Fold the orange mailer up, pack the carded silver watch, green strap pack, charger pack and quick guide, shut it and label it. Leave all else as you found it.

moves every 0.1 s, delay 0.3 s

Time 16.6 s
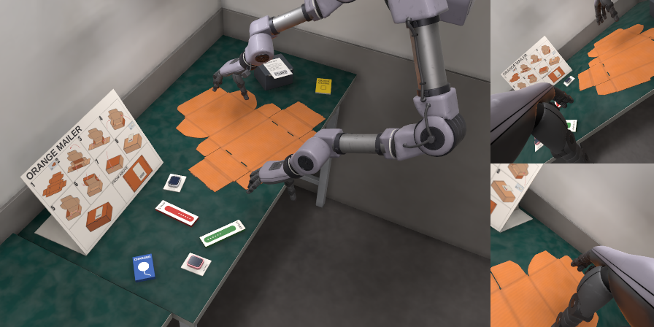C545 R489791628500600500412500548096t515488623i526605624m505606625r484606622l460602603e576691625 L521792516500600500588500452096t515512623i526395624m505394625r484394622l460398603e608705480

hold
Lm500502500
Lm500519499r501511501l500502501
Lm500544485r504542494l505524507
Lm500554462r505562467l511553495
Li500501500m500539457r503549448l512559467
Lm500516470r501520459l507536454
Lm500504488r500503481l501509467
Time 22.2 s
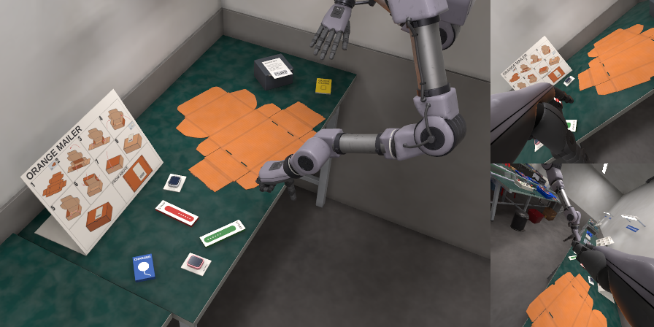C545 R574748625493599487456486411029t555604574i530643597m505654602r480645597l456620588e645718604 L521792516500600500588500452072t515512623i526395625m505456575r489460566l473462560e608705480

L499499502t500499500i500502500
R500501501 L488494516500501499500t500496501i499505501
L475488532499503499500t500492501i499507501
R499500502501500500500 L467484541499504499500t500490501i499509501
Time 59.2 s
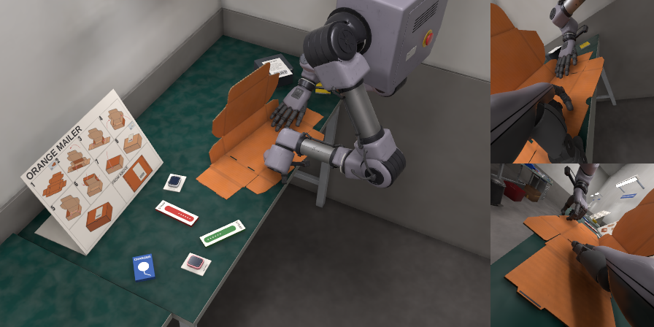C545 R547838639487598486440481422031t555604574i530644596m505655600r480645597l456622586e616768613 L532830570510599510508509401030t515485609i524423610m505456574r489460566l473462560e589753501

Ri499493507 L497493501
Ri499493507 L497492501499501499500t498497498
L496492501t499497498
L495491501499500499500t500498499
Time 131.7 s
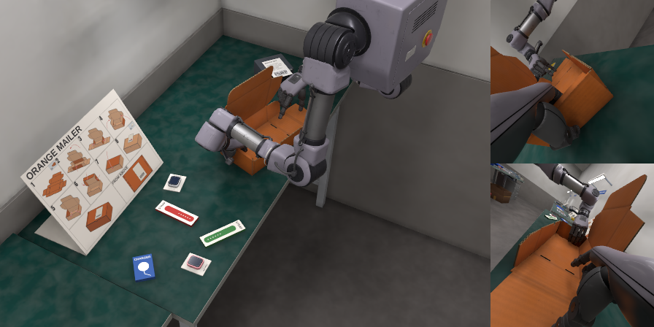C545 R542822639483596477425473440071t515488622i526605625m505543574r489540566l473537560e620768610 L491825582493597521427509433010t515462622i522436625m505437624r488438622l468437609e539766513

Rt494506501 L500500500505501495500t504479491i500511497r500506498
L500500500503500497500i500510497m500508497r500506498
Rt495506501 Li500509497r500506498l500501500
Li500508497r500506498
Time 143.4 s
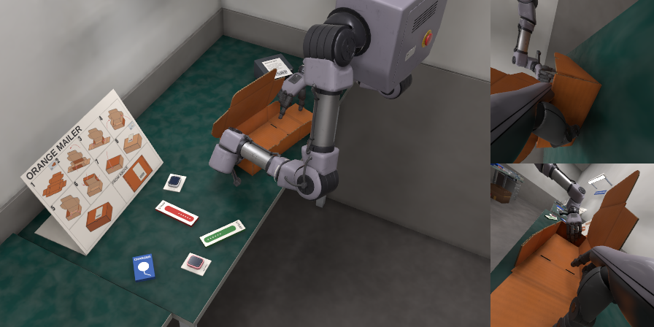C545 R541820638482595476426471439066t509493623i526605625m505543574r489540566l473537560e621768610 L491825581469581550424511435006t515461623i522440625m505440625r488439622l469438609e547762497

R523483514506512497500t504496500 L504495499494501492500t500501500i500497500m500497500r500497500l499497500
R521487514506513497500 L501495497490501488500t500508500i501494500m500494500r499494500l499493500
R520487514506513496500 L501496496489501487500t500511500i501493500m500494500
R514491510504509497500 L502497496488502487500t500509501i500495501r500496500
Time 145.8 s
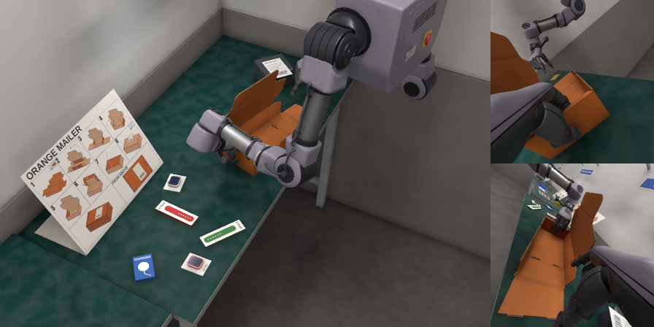C545 R555804647483598492411482458071t515488623i526605625m505543574r489540566l473537560e639766607 L496820576515598514428520433012t515465625i522436626m505440625r488443622l470442610e534764511

Lt504472486i499513495m500508497
Lt503473487i499514495
L500500500t503474488
Lr500505498l500501500
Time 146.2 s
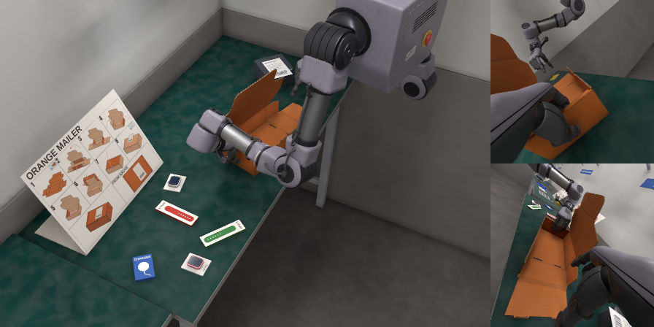C545 R555804647483598492411482458071t515488623i526605625m505543574r489540566l473537560e639766607 L496821576515598514428520434004t515461623i522441624m505442624r488444622l470443609e534764511

Li499514494
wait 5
L501501501
L501501502
hold
hold
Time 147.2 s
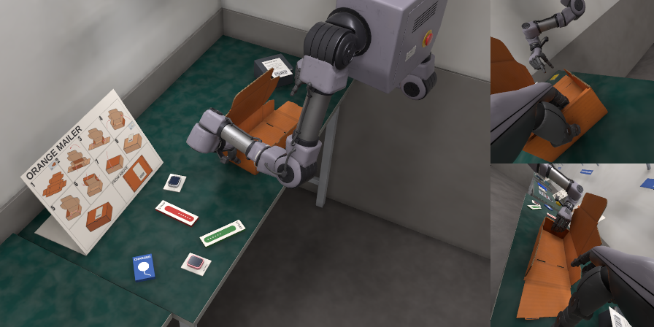C545 R555804647483598492411482458071t515488623i526605625m505543574r489540566l473537560e639766607 L497821576515598514428520433004t515461623i521441625m505443625r488444622l470444609e534764511

Lr500503499l499502500
hold
L500500501
L500500503 B499501500
L499500504t502474488m500507496r500504499l499500500 B497502501
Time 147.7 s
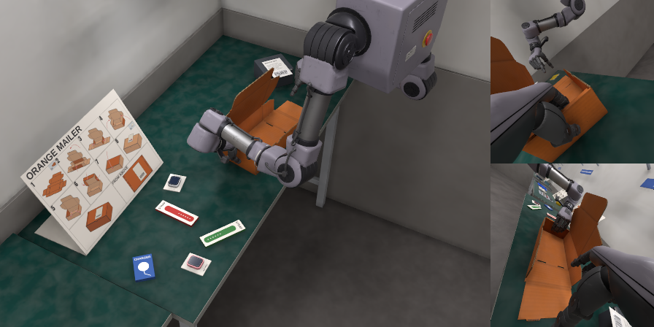C545 R555804647483598492411482458071t515488623i526605625m505543574r489540566l473537560e639766607 L497821577515598514428520433004t516461623i521441625m505443625r488444622l470445609e534764511

L499500505 B496503502
R500501499 L499500506 B495504502
L498500509500501500500m500507497l499501499 B494504502
L498500510 B493505502
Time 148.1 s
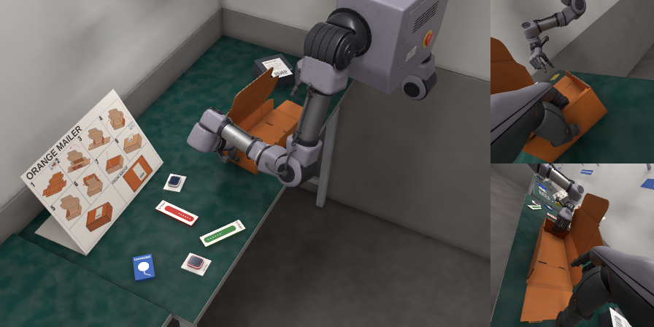C545 R555804646484598492411482458071t515488623i526605625m505543574r489540566l473537560e639766606 L497821577515598514428520433004t515461623i522441625m505443624r489445622l470444610e535765512

L499500512t502475488r500504498l499502500 B492506503
L498500513l499500500 B491507503
L497500514500501500500l499501500 B490507503
L497500515l499501500 B490507504
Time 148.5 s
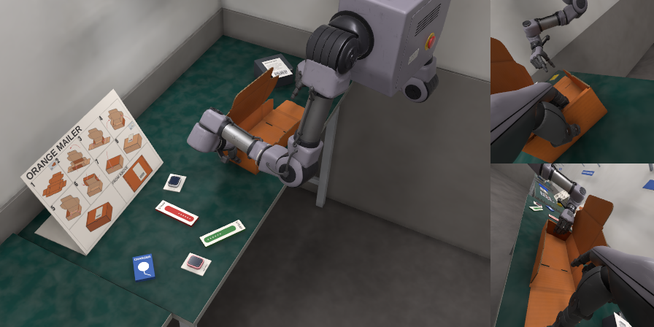C545 R555804642484598492411482458071t515488623i526605625m505543574r489540566l473537560e640766602 L497821577515598514428520433004t515461623i522441625m505443624r489445622l470445609e535766513

L497500517l499501500 B489508504
L498500518500501500500r500503499l499501500 B488509504
L497500518l499501500 B487509504
L497500519500501500500l499501500 B487510505
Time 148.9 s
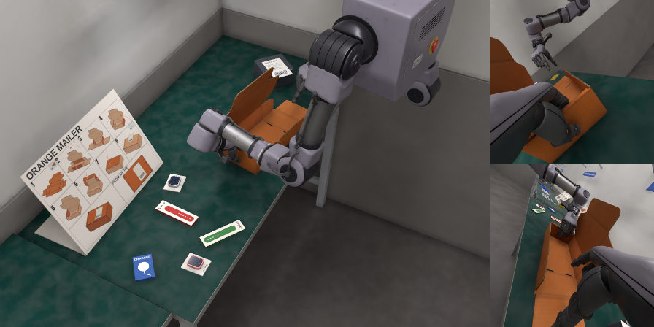C545 R556804636484598492412482456071t515488623i526605625m505543574r489540566l473537560e640766598 L497821577515598514428520433004t515461623i522441625m505443624r489445621l470445609e536766514

L497500520l498501500 B486510505
L497500520500501500500l498501500 B486510505
L498500520l498501500 B486510505
L497500521500501500500l498501500 B486510505
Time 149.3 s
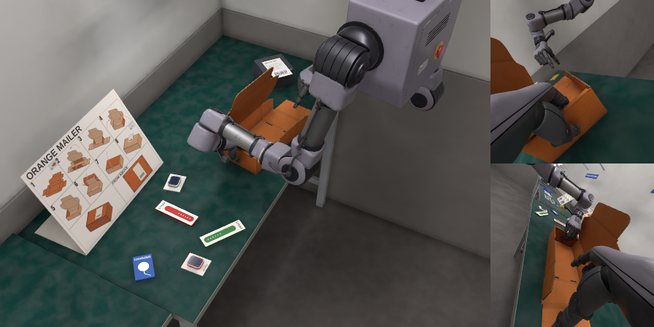C545 R556804629484598492412482455071t515488623i526605625m505543574r489540566l473537560e642766592 L497821577515598514428520433004t515461623i522441625m505443624r488445622l470445609e537766516

L497500520l498501500 B486510505
L497500521500501500500i499515494l498501500 B486510505
L497500520l498501500 B486510505
L497500520500501500500l498500500 B487510505
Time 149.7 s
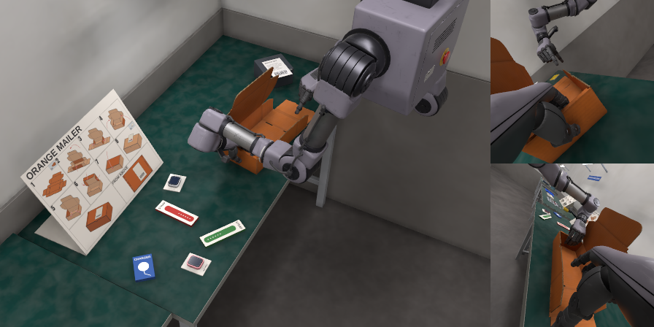C545 R557804622484598491413482454071t515488623i526605625m505543574r489540566l473537560e643766585 L497821577515598514428520433004t515461623i522441625m505443624r488445622l470445609e537764517

L497500519t502476489l498500499 B487510505
L497500518500501500500 B487509504
L497500517l500502500 B488508504
L498500517500501500500l499500500 B489508504
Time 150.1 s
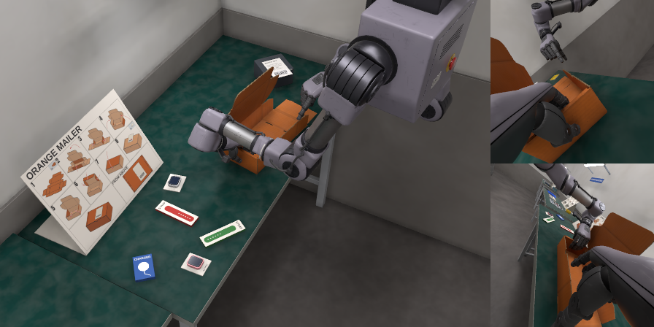C545 R558804614484598491414482453071t515488623i526605625m505543574r489540566l473537560e644766579 L497821577515598514429520433004t515461623i522441625m505443624r488445622l470444609e537762517

L498500516500501500500 B490508504
L498500515l500501500 B490507503
L498500513501501500500l499500500 B491507503
L498500512 B492506503
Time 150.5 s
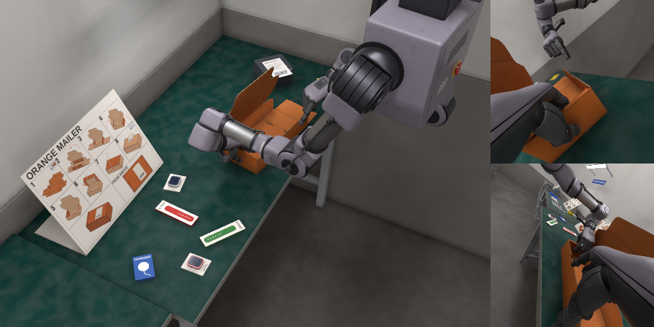C545 R559804608484598491414482452071t515488623i526605625m505543574r489540566l473537560e646766574 L498821577515598514428520433004t515461623i522441625m505443624r489445622l470444609e536759517

L498500510t501476489l500501500 B493505503
L498500508 B494504502
L500500507 B495504501
L500500505 B496503501
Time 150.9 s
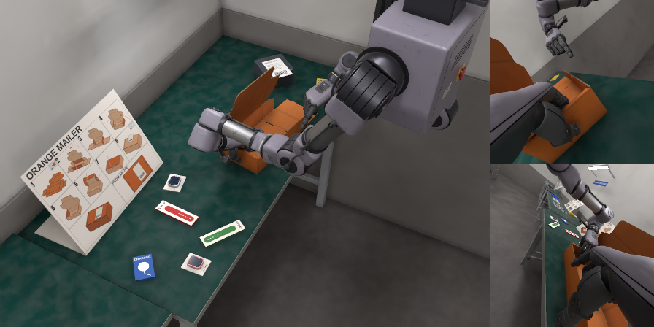C545 R559804604484598491415482451071t515488623i526605625m505543574r489540566l473537560e647766570 L498821577515598514428521433004t515461623i522441625m505443624r488445622l470444609e535757517

L500500504
hold
L500500501500501500500
hold
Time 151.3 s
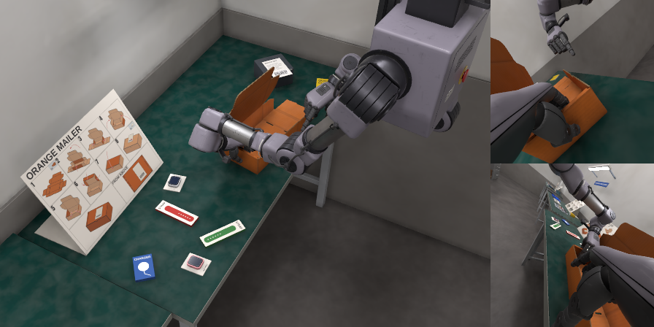C545 R560804602484598491415482451071t515488623i526605625m505543574r489540566l473537560e647766569 L498821577515598514429521433004t515461623i522441625m505443624r488445622l470445609e535756516

hold
R486492513499505504500 L500502500
R472485527497511507500 L500504500
R466481534496513509500 L500505500
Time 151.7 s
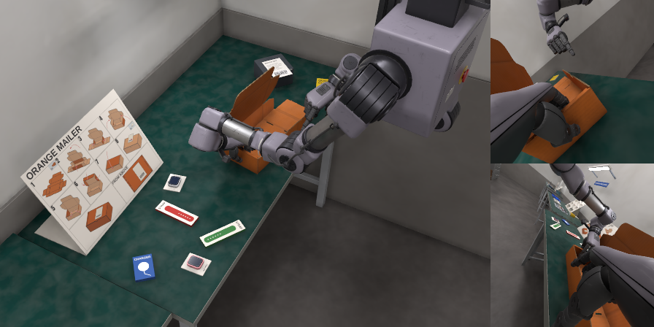C545 R560804602484598491415482451071t515488623i526605625m505543574r489540566l473537560e647766569 L498821578515598514428521434004t515461623i522441625m505443624r489445622l470445609e535756517

R466481533496513510500 L500507500
R467482532497513509500
R466482533497513509500 Lt503474487i499514494
R467483531498510507500
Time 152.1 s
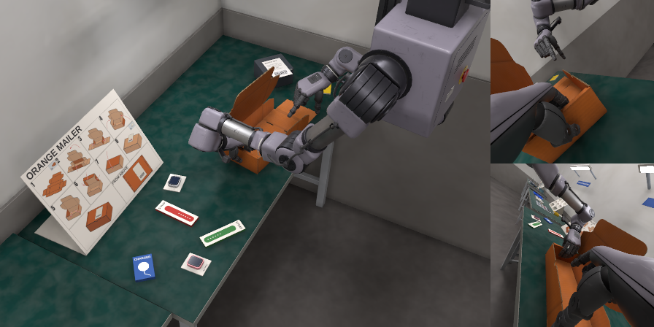C545 R547797614471595489411469467071t515488623i526605625m505543574r489540566l473537560e643767580 L498821578515598514428521434004t515460623i522441625m505443624r489445622l470445609e535755517

R467485529499506504500
R466487527501503499500
R467489526502501495500
R467493526502501493500
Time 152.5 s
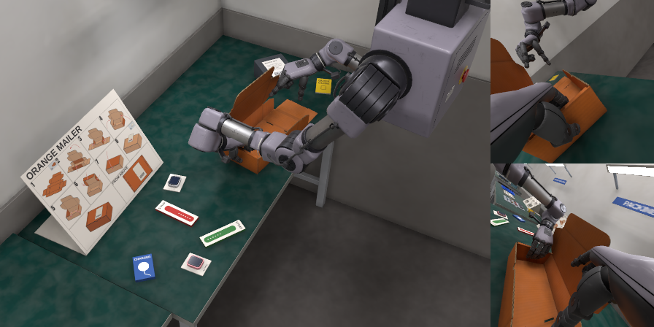C545 R532790627461592491410460481071t515488623i526605625m505543574r489540566l473537560e633767588 L498821578515598514428521434003t516460623i522440624m505442624r488444622l470445609e535755517

R468497526502500492500
R479499517502500495500
hold
L502506499t502476489r500505498
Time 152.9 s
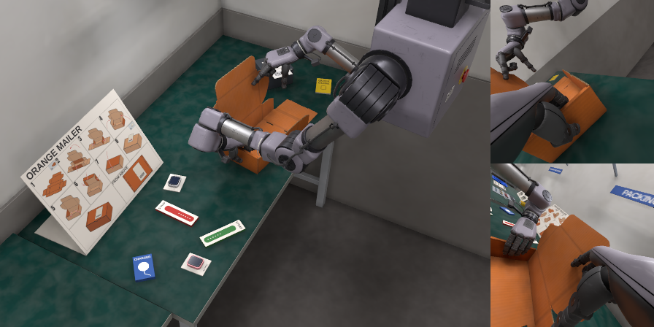C545 R518788638470595493407469480071t515488623i526604625m505543574r489540566l473537560e614764596 L498821578515598514428521434003t516459623i522440624m505442624r488444622l470445609e535755517

hold
hold
hold
hold
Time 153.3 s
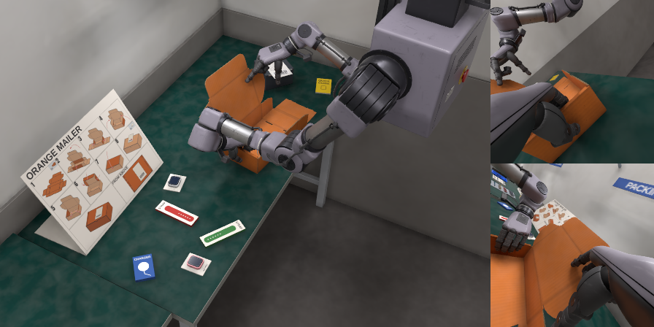C545 R516787640471595494407470480071t515488623i526605625m505543574r489540566l473537560e611763597 L497821578515598515428521434003t516459623i522440624m505442625r488444622l470445609e534755517

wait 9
Ri500501500
hold
hold
R503500498
R517500488499500503500
R532500479499500505500
R541502486
R539503502500499499500i500501500
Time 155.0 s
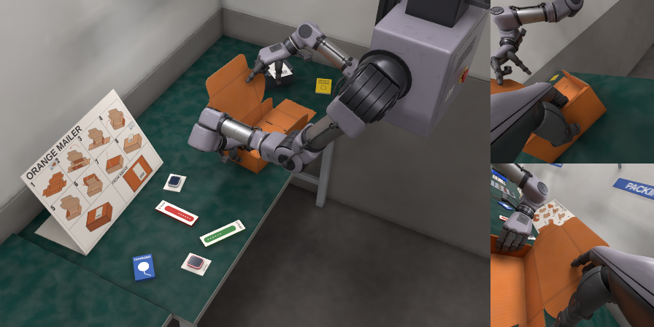C545 R519787638469595494407468480071t515488623i526604625m505543574r489540566l473537560e615764595 L497821578515598514428521434003t516459623i522440624m505442625r488444622l470445609e535755517

R537504520501497495500
R536505530501496493500
R534505535501496493500
R533507536501497493500 Lt501476489i499515495r500504498
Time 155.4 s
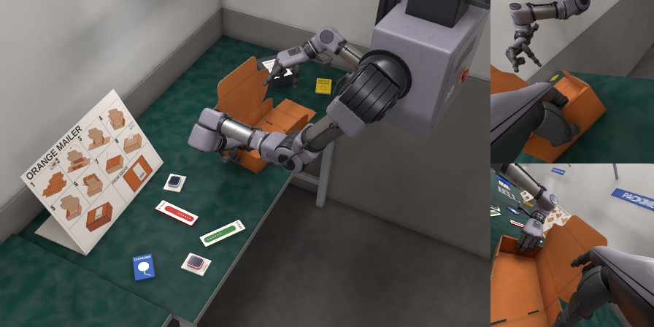C545 R535788638470595494407469479071t515488623i526605625m505543574r489540566l473537560e633765599 L497821578515598515428521434003t516459623i522440624m505442625r488444622l470445609e534755517

R529509538502497492500
R521512540502497492500
R502518538502498492500
R485525533502500492500
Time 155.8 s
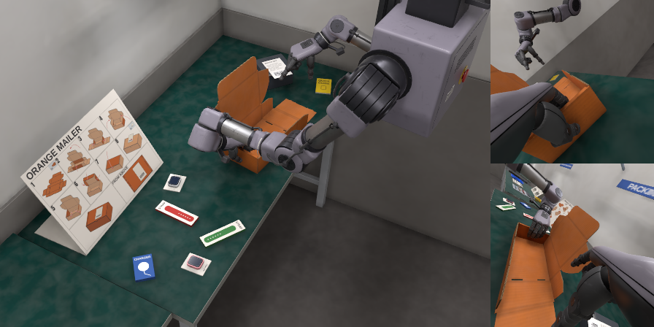C545 R549791653480598495406479473071t515488623i526605625m505543574r489540566l473537560e644757615 L497821578515598515428521434003t516460623i522440625m505442625r488444621l470445609e534755517

R474532522503501493500
R474537510503502493500
R477539496502503494500
R480536487502504496500
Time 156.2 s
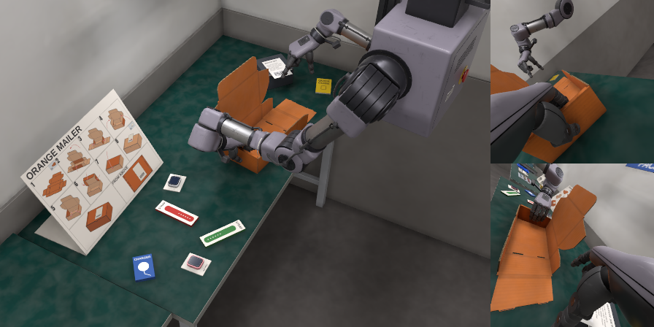C545 R546801667490599497405490472071t515488623i526605625m505543574r489540566l473537560e629756619 L497821578515598514428521434003t516459623i522440625m505442625r488444621l470445609e535755517

R489524488
R495512493
R499503499
R500501499
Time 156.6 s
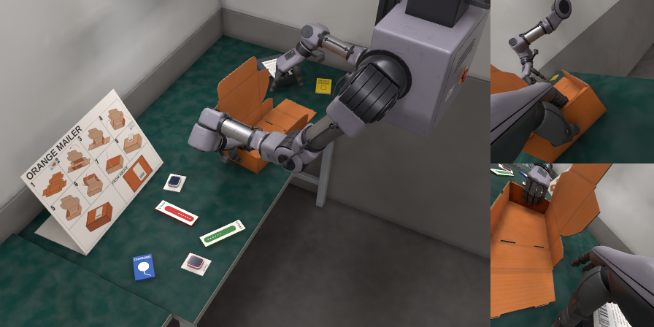C545 R538815664496600498403496476071t515488623i526605625m505543574r489540566l473537560e616758613 L497821578515598515428521434003t516459623i522440625m505442625r488444621l470445609e534755517

hold
hold
R491501489500504501500
R485502478499506503500
R498502473499505503500
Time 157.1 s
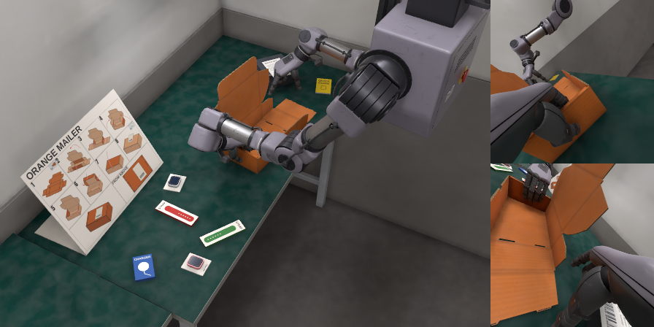C545 R538816664496600499403496476071t515488623i526605625m505543574r489540566l473537560e615758613 L497821578515598514428521434003t516459623i522440625m505442625r488444621l470445609e534755517

R518499477
R525500474
R520501469
R511503466
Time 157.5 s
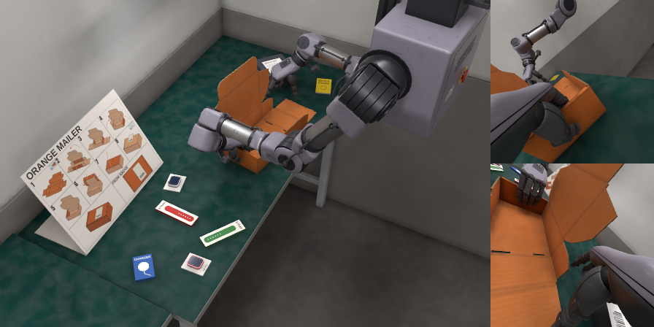C545 R536816655493600499402493482071t515488623i526605625m505543574r489540566l473537560e620762604 L497821578515598514428521434003t516459623i522440625m505442625r488444621l470445609e534755517

R503504465
R493507465
R485509469 Lt501477489i499516494m500509496r500503499l501501499
R477510475
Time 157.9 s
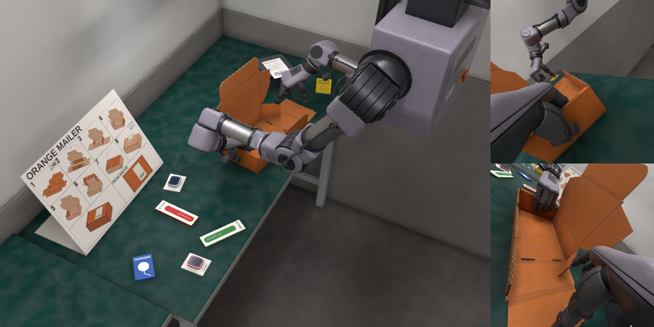C545 R542817641493600499402493482071t515488623i526605625m505543574r489540566l473537560e627766593 L497821578515598514428521434003t516459623i522440625m505442625r488444621l470445609e534755517

R472510481
R467508490
R468505498 Ll501500500
R479502502
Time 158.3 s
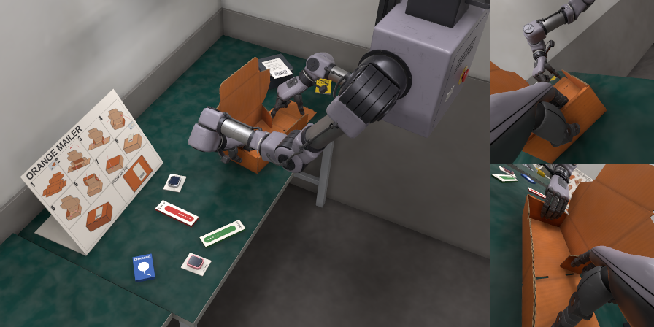C545 R535820631493600499402493482071t515488623i526604625m505543574r489540566l473537560e618767582 L497821578515598514428521434003t516459623i522440625m505442624r488444621l470445609e534755517

R492501501
Ri500502499
hold
hold
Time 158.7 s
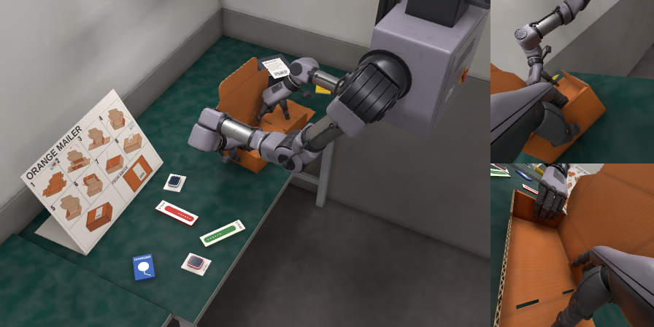C545 R524822630493600499402493482071t515488623i526604625m505543574r489540566l473537560e609765583 L497821578515598514428521434003t516459623i522440625m505442624r488444621l470445609e534755517

hold
Rl500501499
Ri500501499
Ri500499500
Ri500498501
Ri500496501
Ri500495501l500499501
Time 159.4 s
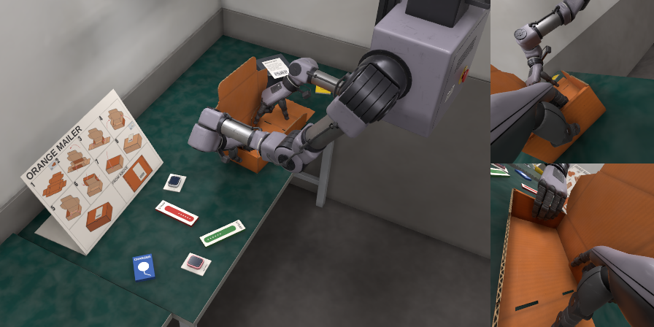C545 R524822629493600499402493482071t515488623i526605624m505543574r489540566l473538559e609765583 L497821578515598515428521434003t516459623i522440625m505442624r488444621l470444609e534755517

Ri500496501
R503500500i500497501
R516499500i500497501
R531498501i500497501
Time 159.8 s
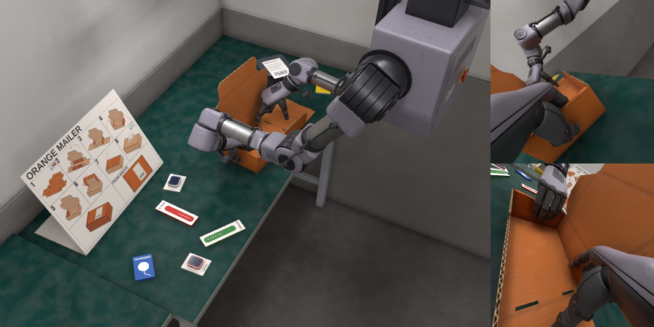C545 R524822629493600499402493482068t515488623i525599625m505543574r489540566l473538559e609765583 L497821578515598515428521434003t516459623i522440625m505442624r488444621l470444609e534755517

R538499507i500499501
R535500515i501507499
R530500524500499500500i501508498
R528499528500497499500i501506498
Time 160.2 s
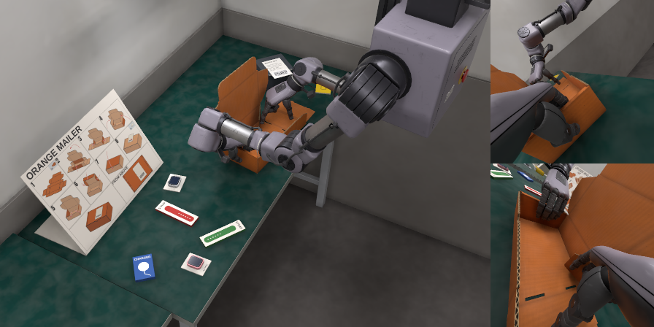C545 R534821630493600499402493482067t515488623i525596627m505543574r489540566l473537560e619767583 L497821578515598515428521434003t516459623i522440625m505442624r488444621l470444609e534755517

R535495527500491499500i500504499
R545491522500486498500
R552489516500485499500
R552489507500487500500
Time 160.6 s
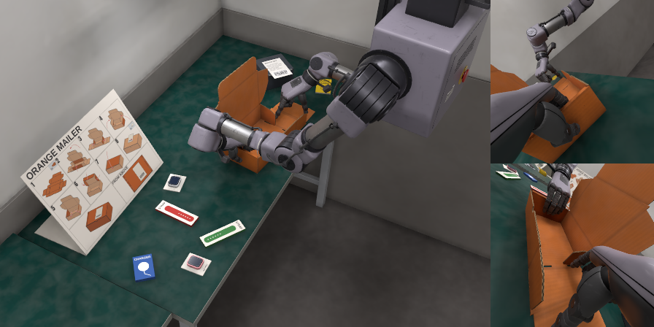C545 R545821639494600499402494479070t515488623i526602625m505543574r489540566l473537560e631766594 L497821578515598515428521434003t516459623i522440625m505442624r488444621l470444609e534755517

R550495491499489500500
R541500475499492499500
R521503464500495499500
R502502464500498499500
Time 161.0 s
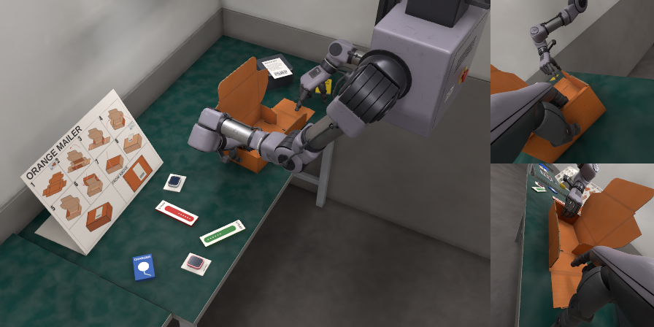C545 R566816644495600499409495460071t515488623i526605625m505543574r489540566l473537560e652760605 L497821578515598515428521434003t516459623i522440625m505442624r488444621l470444609e534755517

R486499483500499499500
R477497504
R470497515
R467498513
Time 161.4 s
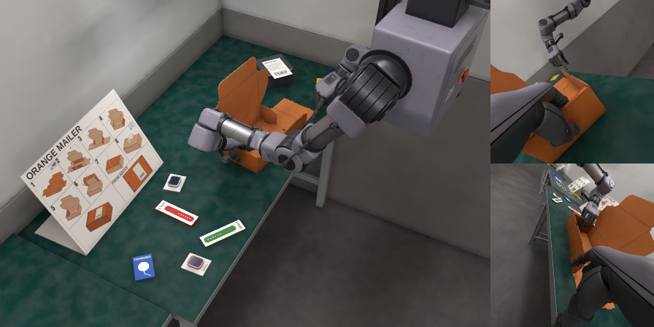C545 R572817631496600498411496454071t515488623i526605625m505543574r489540566l473537560e656761596 L497821578515598515428521434003t516459623i522440625m505442624r488444621l470444609e534755517

R464499506
R462500497
R467503486
R472507477
